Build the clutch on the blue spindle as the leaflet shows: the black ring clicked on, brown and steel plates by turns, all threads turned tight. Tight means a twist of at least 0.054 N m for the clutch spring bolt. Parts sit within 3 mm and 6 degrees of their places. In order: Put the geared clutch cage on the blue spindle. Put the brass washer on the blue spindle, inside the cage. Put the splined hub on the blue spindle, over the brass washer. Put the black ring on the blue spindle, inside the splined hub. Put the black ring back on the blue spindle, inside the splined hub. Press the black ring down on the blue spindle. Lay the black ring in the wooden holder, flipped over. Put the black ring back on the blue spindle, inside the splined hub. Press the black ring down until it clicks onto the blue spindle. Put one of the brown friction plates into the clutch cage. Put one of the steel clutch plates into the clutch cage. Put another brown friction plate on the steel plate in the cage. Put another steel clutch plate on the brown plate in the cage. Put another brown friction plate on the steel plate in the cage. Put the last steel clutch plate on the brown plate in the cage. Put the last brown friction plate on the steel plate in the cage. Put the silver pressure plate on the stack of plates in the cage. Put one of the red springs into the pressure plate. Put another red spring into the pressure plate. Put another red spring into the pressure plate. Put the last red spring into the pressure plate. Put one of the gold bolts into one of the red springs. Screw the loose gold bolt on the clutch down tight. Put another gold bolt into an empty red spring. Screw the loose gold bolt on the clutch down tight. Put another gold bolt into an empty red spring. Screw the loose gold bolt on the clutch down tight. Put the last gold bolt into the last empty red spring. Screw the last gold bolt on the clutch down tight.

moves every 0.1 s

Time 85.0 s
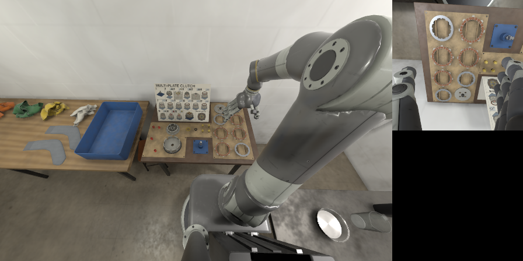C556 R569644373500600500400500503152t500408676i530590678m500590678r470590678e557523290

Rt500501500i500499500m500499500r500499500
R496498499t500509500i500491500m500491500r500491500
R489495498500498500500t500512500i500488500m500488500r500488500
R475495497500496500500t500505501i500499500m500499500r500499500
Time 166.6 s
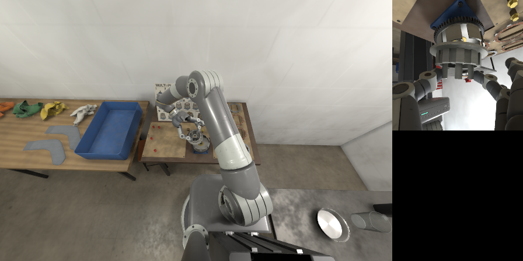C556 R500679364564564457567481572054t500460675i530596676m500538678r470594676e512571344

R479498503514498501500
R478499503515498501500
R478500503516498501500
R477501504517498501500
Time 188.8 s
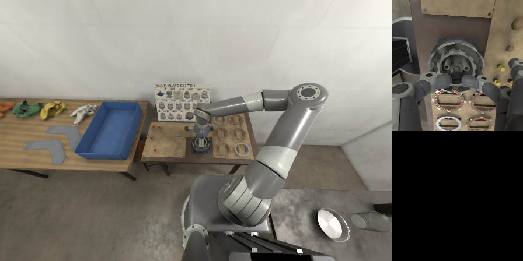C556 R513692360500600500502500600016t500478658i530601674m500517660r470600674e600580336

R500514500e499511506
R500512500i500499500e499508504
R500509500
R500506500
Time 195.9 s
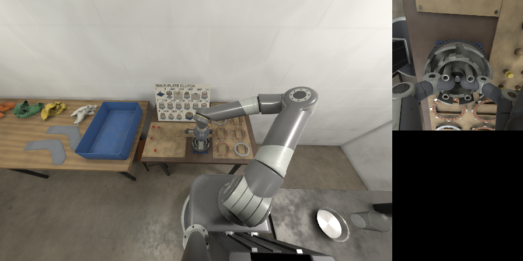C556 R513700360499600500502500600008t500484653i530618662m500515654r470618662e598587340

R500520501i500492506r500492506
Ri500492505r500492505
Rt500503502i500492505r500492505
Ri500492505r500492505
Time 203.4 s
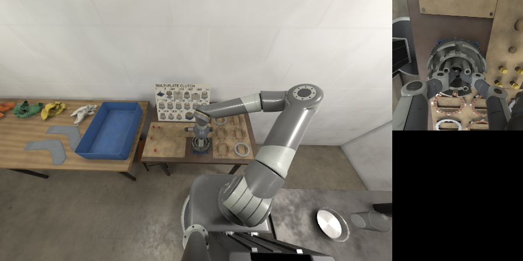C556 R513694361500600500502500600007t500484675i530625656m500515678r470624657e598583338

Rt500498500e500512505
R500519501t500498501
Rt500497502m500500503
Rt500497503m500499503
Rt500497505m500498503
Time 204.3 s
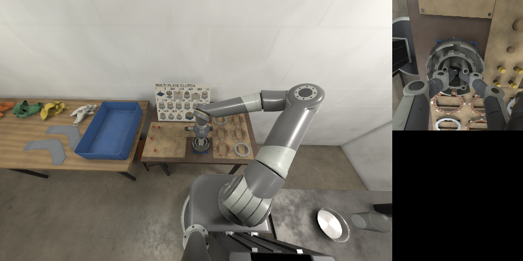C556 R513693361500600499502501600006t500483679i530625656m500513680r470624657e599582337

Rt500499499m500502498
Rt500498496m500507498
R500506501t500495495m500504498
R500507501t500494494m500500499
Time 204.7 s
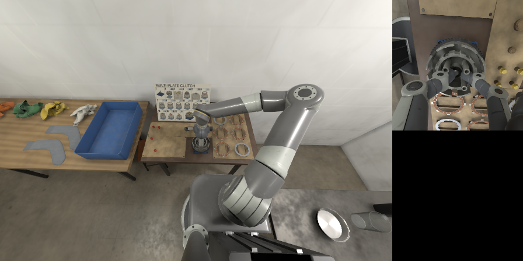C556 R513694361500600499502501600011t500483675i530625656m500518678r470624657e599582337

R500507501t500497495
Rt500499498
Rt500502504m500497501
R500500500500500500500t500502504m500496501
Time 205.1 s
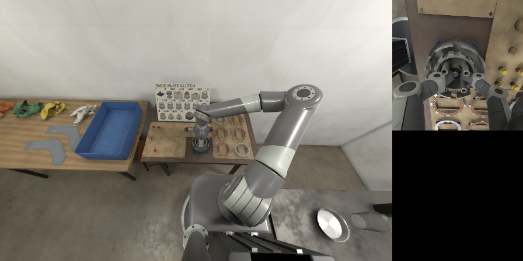C556 R513695361500600500502500600011t500481671i530625656m500516678r470624657e599583338

Rm500495501
Rm500494499
Rm500493497
Rm500493496
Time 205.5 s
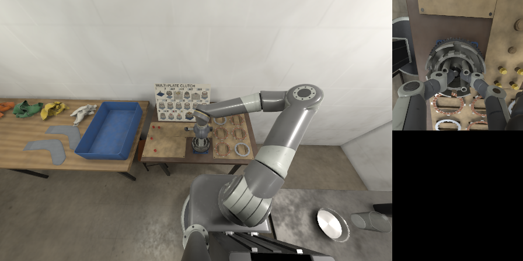C556 R513694361500600499502501600009t500482674i530625656m500515680r470624657e599583337

R500503500t500488501m500514499
R500501500t500481493m500533499
R500498500t500482486
R500494499t500488485
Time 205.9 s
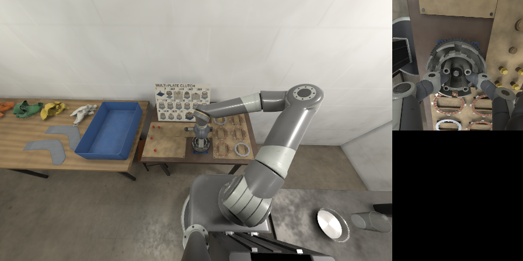C556 R513694360500600499502501600035t500469669i530625656m500528676r470624657e599582337

R501493501t500498489
R501496501501500500500
R500498500
hold
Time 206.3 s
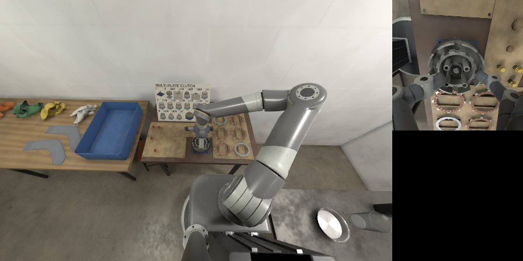C556 R513692360500600500502500600055t500468657i530625656m500546678r470624657e599580336

R500499500t500501500
Rt500502501
R500500500
Rt500502501
hold
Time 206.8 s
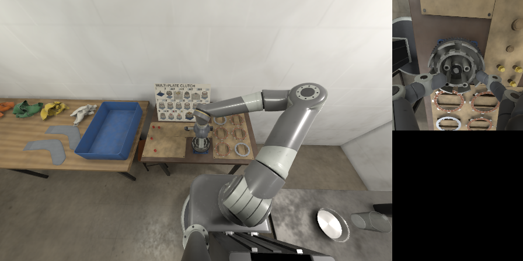C556 R513692360500600500502500600054t500470658i530625656m500546678r470624657e599580336

hold
Rt500501500
Rt500495505i500499501m500491499r500499501
Rt500503503i500494505m500468493r500495504
Rt500491504i500500501m500499496r500501500
Rt500501497i500501499m500500485
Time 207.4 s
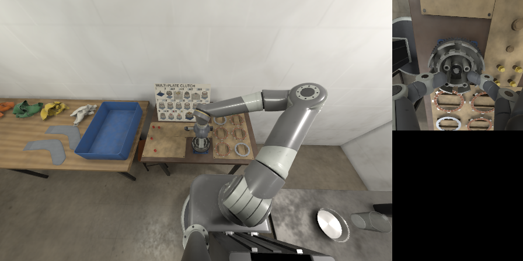C556 R513692360500600500502500600036t500469662i530622659m500528674r470622659e599580336

Rt500502496m500505486
Rm500496489
Rm500492496
Rt500502500m500494499
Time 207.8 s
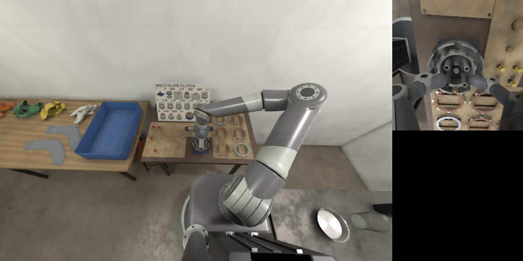C556 R513692360500600500502500600037t500471657i530624657m500530660r470625656e599580336

Rt500502501m500495500
Rt500505501m500495500
Rt500504499i500498502m500494497r500497502
Rt500511495i500494505m500483491r500493506
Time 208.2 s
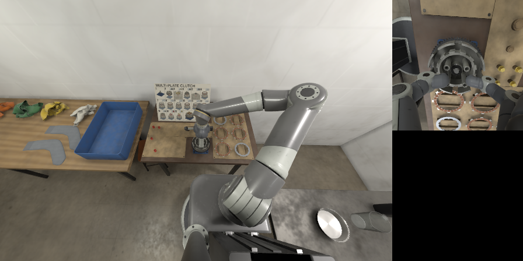C556 R513692360500600500502500600026t500474657i530624657m500523660r470624657e599580336

Rt500500499i500501500m500497499r500500501
Rt500506498i500497503m500490497r500497502
Rt500497503i500503497m500507505r500503497
Ri500502498r500503497
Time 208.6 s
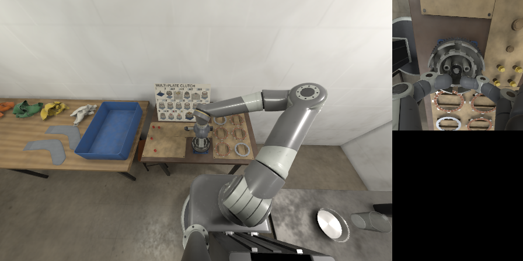C556 R513692360500600500502500600012t500479656i530622660m500514656r470619662e599580336

Rm500508504r500503497
Rr500503497
Rr500503497
Rr500503497
R500501500r500503497
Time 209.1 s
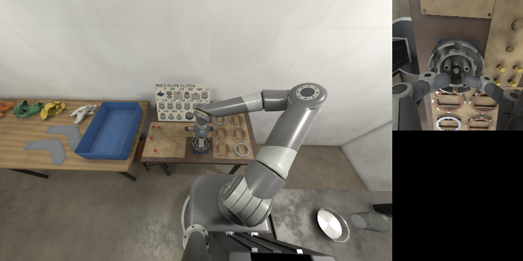C556 R513692360500600500502500600023t500476658i530625657m500522660r470618663e599580336

R500503500
R500506500
R500508500
R500509500r500506495
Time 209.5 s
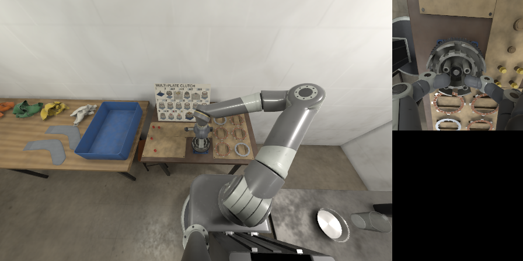C556 R513694360500600500502500600023t500475658i530625657m500522660r470616665e599582337

R500509499
R500509500
R501507500r500505496
R500505500r500505496
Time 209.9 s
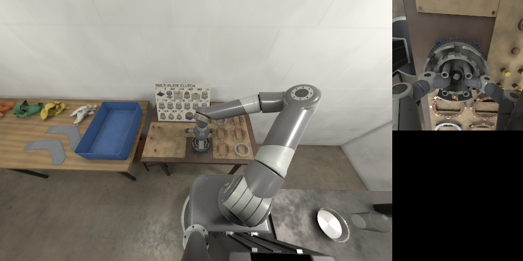C556 R513698360500600500502500600023t500475658i530625657m500522660r470619662e598584338

R500503500r500505496
R500502500r500504496
Re501505501
hold
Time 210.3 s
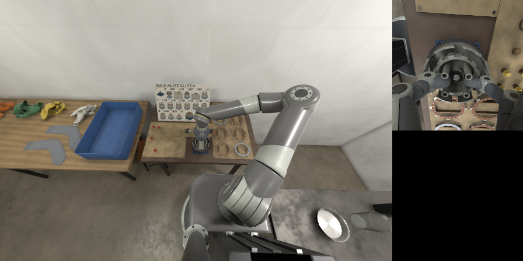C556 R513698360500600500502500600023t500476658i530625657m500522660r470623658e598584338

hold
Rt500505500m500495500
hold
hold
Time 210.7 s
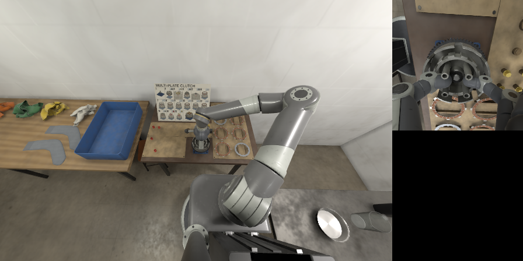C556 R513699360500600500502500600017t500478658i530625657m500518660r470624657e599585338

R500501500500500500500t500499500m500495500
Rt500500499i500499501m500498499r500499501
Rt500501499i500494505m500496498r500494505
R500501500i500493506m500497498r500493506
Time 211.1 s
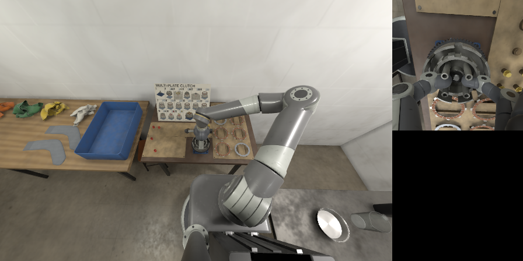C556 R513699360500600500502500600016t500478657i530623658m500517660r470623658e599585338

Rt500503499i500492506m500496498r500492506
R500500500i500492506r500492506
R500499500i500492506r500492506
R500498500i500493505r500493505
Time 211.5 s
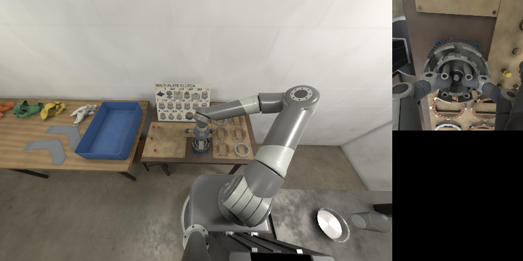C556 R513698360500600500502500600016t500478658i530613666m500517660r470613666e599585338

Ri500493505r500493505
hold
hold
R500498500
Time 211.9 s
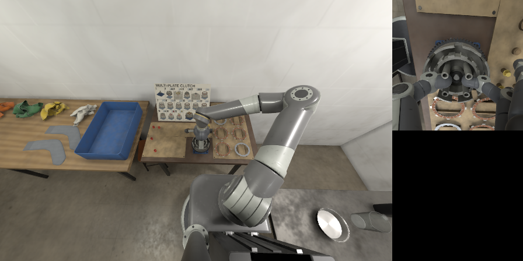C556 R513698360500600500502500600016t500478658i530607670m500517660r470607670e599585338

R500496500
R500496500
R500496500
R500497500
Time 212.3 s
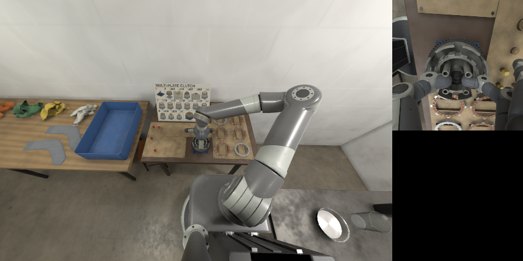C556 R513696360500600500502500600016t500478658i530606671m500517660r470606671e599583338

R501498500
R501500500
R500502500
R500503500
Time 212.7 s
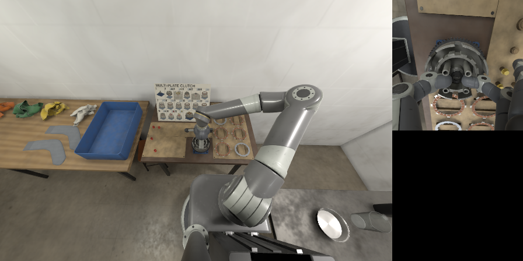C556 R513696360500600500502500600016t500478658i530606671m500517660r470606671e599583338

R500503500
R500503500
R500503500
hold
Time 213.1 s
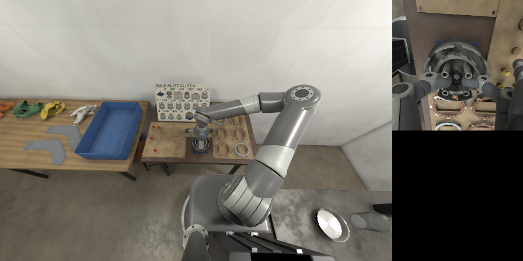C556 R513698360500600500502500600016t500478658i530606671m500517660r470606671e598584338

hold
hold
Rt500501500m500498499
Rt500499500m500499500
Rt500498500m500502500
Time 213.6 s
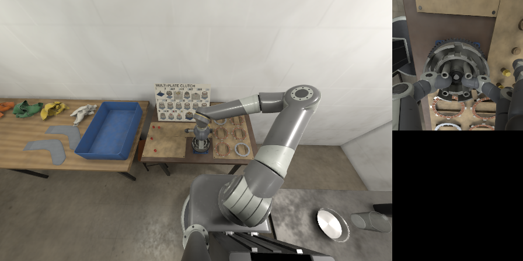C556 R513698360500600500502500600016t500477658i530606671m500517660r470606671e598584338

Rt500497500m500503500
Rt500497500m500504500
hold
Rt500499500i500503498m500502500r500503498
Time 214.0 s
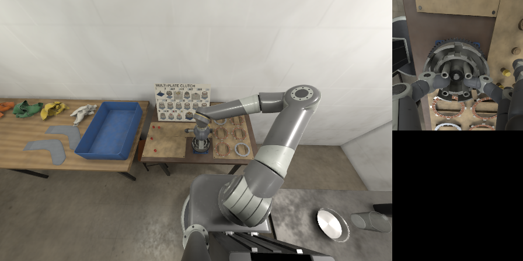C556 R513698360500600500502500600023t500475658i530606671m500521660r470606671e598584338

Rt500501500i500510493r500510493
R500499500i500514490m500501500r500514490
R500498500i500513490r500513490
R500495500i500509493r500509493
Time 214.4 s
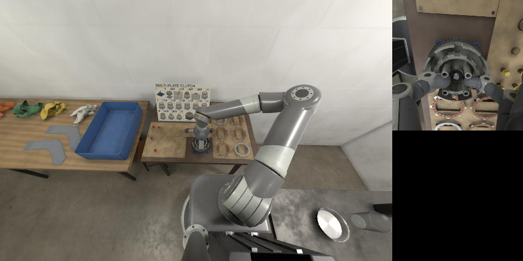C556 R513697360500600500502500600023t500476658i530620661m500522660r470620661e598584338

R500491500r500505495
R500485500i500503498
R500480500
R500479500e502490493
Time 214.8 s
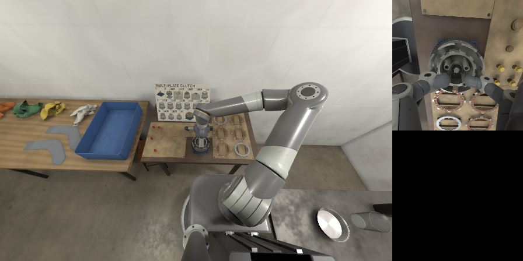C556 R513690360500600500502500600023t500476658i530623658m500522660r470619662e599580336

R500480500i500501499r500503497e501493494
R500484500i500502498r500503497
R500489500r500506495
R500494500r500507494
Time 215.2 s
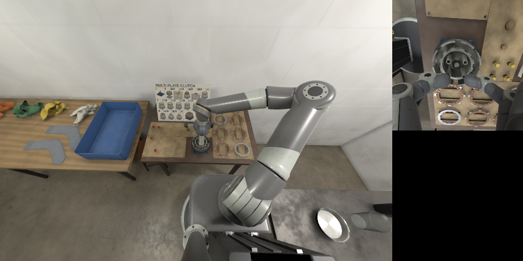C556 R513684360500600500502500600023t500476658i530623659m500522660r470620661e600576333

Ri500503497
hold
hold
Rt500498503m500503503
Rt500483514m500517513
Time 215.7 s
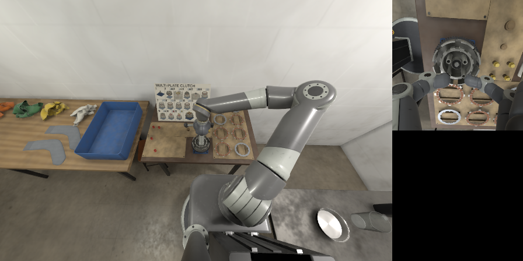C556 R513683360500600500502500600026t500474659i530622659m500523662r470625657e600576333

Rt500461521m500542520
Rt500445516m500556515
Rt500447505m500549504
Rt500468499m500530498
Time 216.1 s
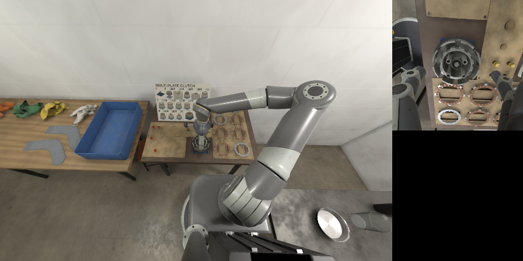C556 R513683360500600500502500600141t500418679i530622659m500583680r470625657e600576333

Rt500482496
hold
hold
Rt500507499i500502498m500491499
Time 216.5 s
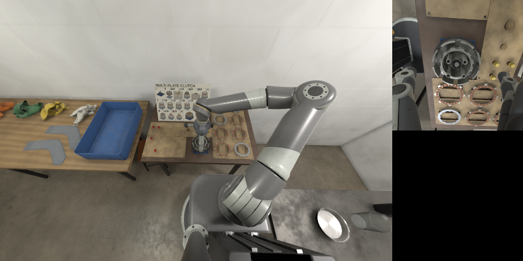C556 R513683360500600500502500600152t500408676i530622659m500590679r470625657e600576333

Rt500511500m500488500
Rt500511499m500490499
Rt500509499m500490499
Rt500508500m500489500
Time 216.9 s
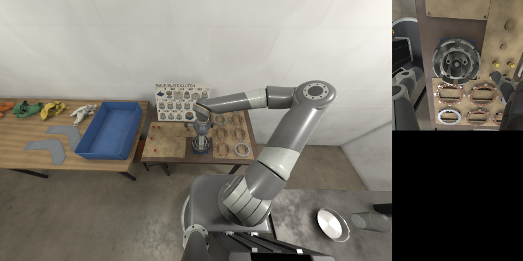C556 R513683360500600500502500600129t500422676i530621660m500575678r470625657e600576333

Rt500507500m500488500
Rt500506500m500488500
Rt500506500m500488500
Rt500507500m500488500
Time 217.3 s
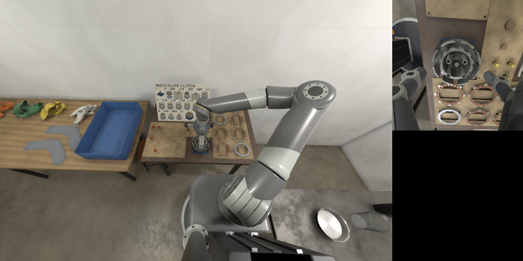C556 R513683360500600500502500600108t500429676i530621660m500560678r470625657e600576333

Rt500508499m500488500
Rt500509499m500488500
Rt500509500m500488500
Rt500509500m500488500
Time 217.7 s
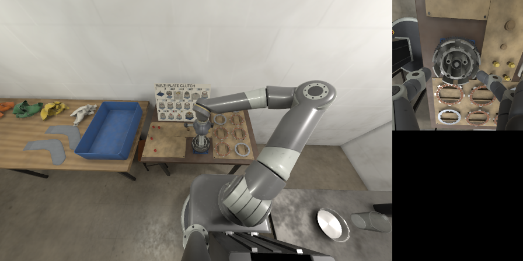C556 R513683360500600500502500600084t500438676i530621660m500546678r470625657e600576333

Rt500510500m500488500
Rt500510500m500488500
Rt500510500m500488500
Rt500512500m500488500
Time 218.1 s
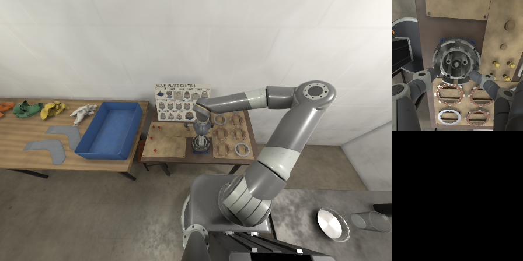C556 R513683360500600500502500600059t500449676i530621660m500531678r470625657e600576333

Rt500512500m500488500
Rt500512500m500488500
Rt500512500m500488500
Rt500512500m500494500
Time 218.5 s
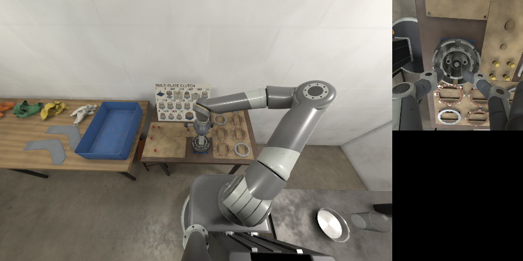C556 R513683360500600500502500600031t500463676i530621660m500517678r470625657e600576333

Rt500512500m500495500
Rt500513500
Rt500513500
Rt500513500
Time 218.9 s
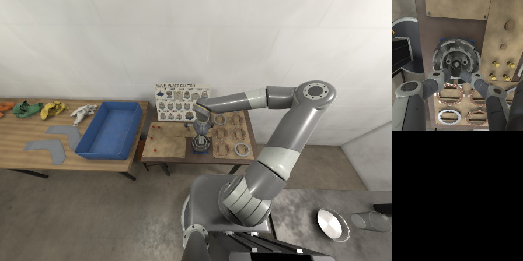C556 R513683360500600500502500600014t500477676i530621660m500514678r470625657e600576333

Rt500508497i500502498m500487495r500499501
Rt500503500i500503497m500499500r500500499
Rt500506498i500503498m500493497r500499500
Rt500513496i500499500m500485493r500497503
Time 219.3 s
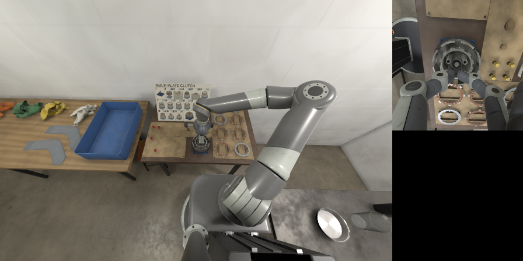C556 R513683360500600500502500600000t500485675i530622660m500507676r470620661e600576333

Rt500501500i500503497m500501500r500503497
Rt500498502i500503497m500508503
hold
Rt500499501
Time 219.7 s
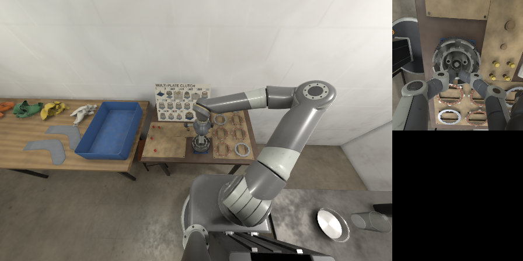C556 R513683360500600500502500600005t500484676i530624657m500512678r470624657e600576333

Rr500501499e495492499
Re487478496
Re482470494
Re480468492
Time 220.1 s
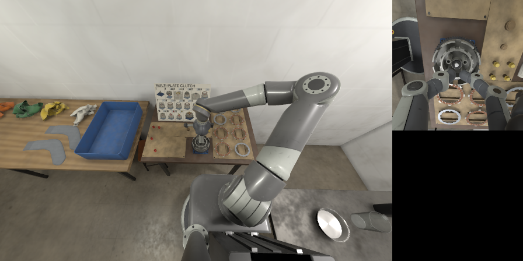C556 R513684360500600500502500600006t500484676i530624657m500513678r470624657e595568332

Re478469492
Re477471492
Re476473491
Re475475491
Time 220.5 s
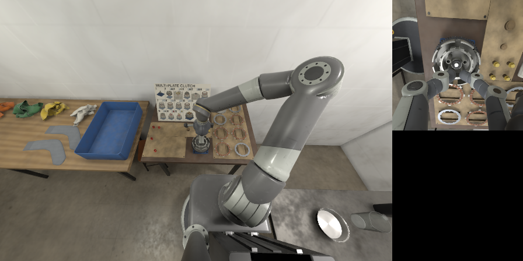C556 R513684360500600500502500600006t500484676i530624657m500513678r470624657e585555328

Re474477491
Re474478491
Re475481491
Re475483491
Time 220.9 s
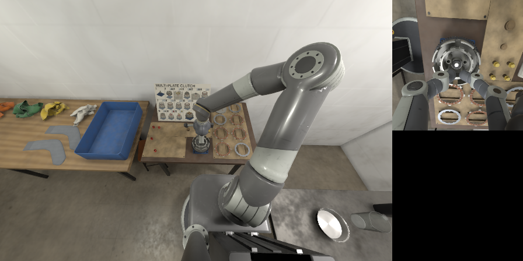C556 R513684360500600500502500600006t500484676i530624657m500513678r470624657e573545324

Re475485492
Re476486492
Re477488492
Re477490492
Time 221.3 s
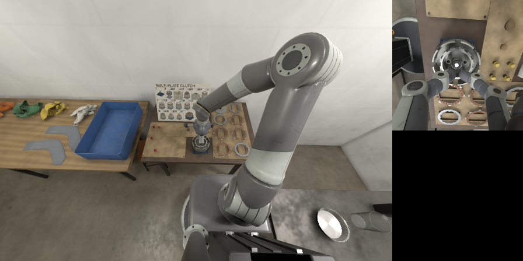C556 R513684360500600500502500600006t500484676i530624657m500513678r470624657e563539320

Re478491493
Re479492493
Re479493493
Re480494494
